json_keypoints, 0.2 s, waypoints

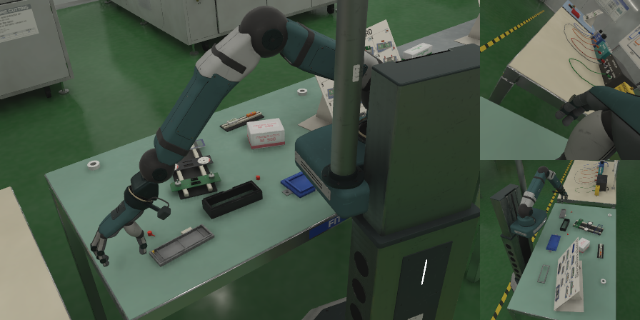R 80 651 73, 0 0 -100, 5 100 0, 70, tips 15 4 125, 24 89 125, 7 89 125. Base. Camera -812 630 871, 79 -25 -56, -34 -94 -7
{"arm": {"points": [79.9, 650.8, 193.5, 77.1, 605.7, 73.6, 82.1, 695.4, 73.4], "thumb": [15.2, 4.4, 124.6], "index": [23.6, 89.3, 125.4], "middle": [6.5, 89.2, 125.1]}, "base": [0.0, 0.0, 0.000]}

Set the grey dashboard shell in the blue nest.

{"arm": {"points": [80.7, 650.5, 193.2, 78.0, 605.2, 73.3, 83.0, 695.4, 73.1], "thumb": [15.3, 3.8, 123.9], "index": [23.6, 89.5, 125.4], "middle": [6.6, 89.4, 125.1]}, "base": [-32.9, 1.0, -0.059]}
